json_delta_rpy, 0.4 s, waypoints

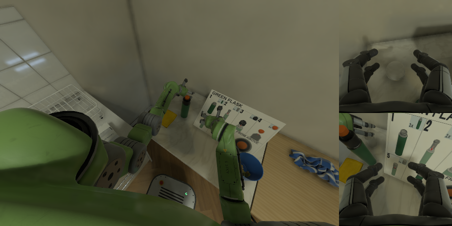R 520 -76 211, 70 10 -71, 14 -99 0, 55, tips 18 -36 147, 18 35 146, -18 36 146, -18 -36 146. L 788 123 115, 68 -35 -65, -46 -89 0, 78, tips 19 47 147, 18 -47 147, -18 -47 146, -18 47 147. Base. Camera 101 26 780, 54 20 -82, 35 -94 0

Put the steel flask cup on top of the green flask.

{"right": {"position": {"x": 0.1, "y": 0.0, "z": 0.0}, "rotation": {"roll": 0.0, "pitch": 0.0, "yaw": -0.1}, "thumb": {"thumb_x": 0.0, "thumb_y": -0.2, "thumb_z": 0.0}, "index": {"index_x": 0.0, "index_y": 0.1, "index_z": 0.0}, "middle": {"middle_x": 0.0, "middle_y": -0.7, "middle_z": 0.6}, "ring": {"ring_x": 0.0, "ring_y": -0.3, "ring_z": 0.0}}, "left": {"position": {"x": -2.6, "y": 0.7, "z": -35.8}, "rotation": {"roll": 0.0, "pitch": 0.1, "yaw": 0.0}, "grip": 0.56, "thumb": {"thumb_x": 0.0, "thumb_y": -5.5, "thumb_z": 0.0}, "index": {"index_x": 0.0, "index_y": 5.0, "index_z": 0.0}, "middle": {"middle_x": 0.0, "middle_y": 6.0, "middle_z": 0.0}, "ring": {"ring_x": 0.0, "ring_y": -5.0, "ring_z": 0.0}}}
